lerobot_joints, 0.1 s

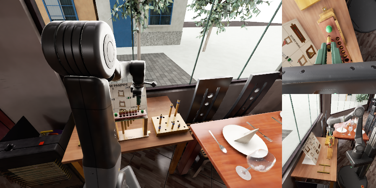R joints 36 22 88 0 71 -85, 377 -308 315, 0 0 -100, -76 65 1, 10. Torso joints 428. Base. Camera -94 -46 766, 70 -41 -59, -51 -86 0
{"j1.pos": 35.7, "j2.pos": 21.9, "j3.pos": 87.6, "j4.pos": 0.1, "j5.pos": 70.7, "j6.pos": -85.1, "grip.pos": 9, "t1.pos": 428.4, "forward.pos": 0.0, "left.pos": 0.0, "turn_left.pos": 0.0}

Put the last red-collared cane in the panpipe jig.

{"j1.pos": 35.6, "j2.pos": 22.8, "j3.pos": 88.9, "j4.pos": 0.0, "j5.pos": 68.5, "j6.pos": -85.0, "grip.pos": 6, "t1.pos": 428.5, "forward.pos": 0.0, "left.pos": -0.1, "turn_left.pos": 0.0}
